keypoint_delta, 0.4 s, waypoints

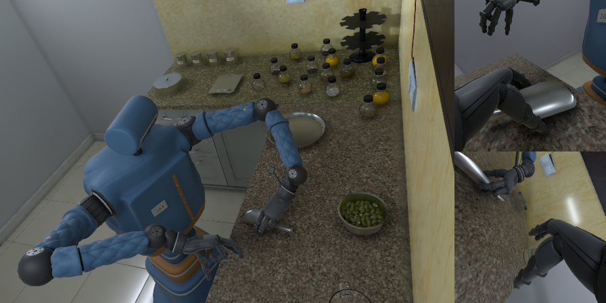R -220 889 585, 40 81 -42, 89 -24 39, 96, tips 17 -10 123, 29 104 124, 6 104 125, -13 40 66. L -99 1023 832, -42 90 13, 53 12 84, 72, tips 17 6 124, 27 -84 125, 6 -81 125, -13 -40 67. Camera 1900, -15 62 77, 97 23 0

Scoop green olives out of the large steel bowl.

R500500500t500500500i500500500m500500500r500500500 L500500500486496477515503523t502455497i498521497m500519495r500500495
